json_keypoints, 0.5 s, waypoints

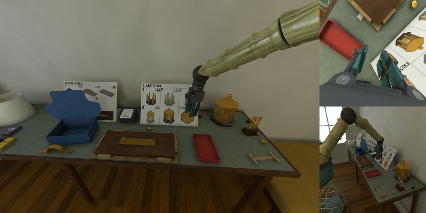R 741 -232 935, 0 9 -100, 95 31 3, 36. Camera 140 -6 1349, 85 -5 -52, -6 -100 0
{"arm": {"points": [740.8, -242.5, 1054.8, 714.4, -240.4, 934.5, 767.4, -222.9, 936.2]}}

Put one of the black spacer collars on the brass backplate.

{"arm": {"points": [814.1, -399.4, 1081.0, 790.4, -397.2, 960.1, 837.4, -367.3, 964.4]}}
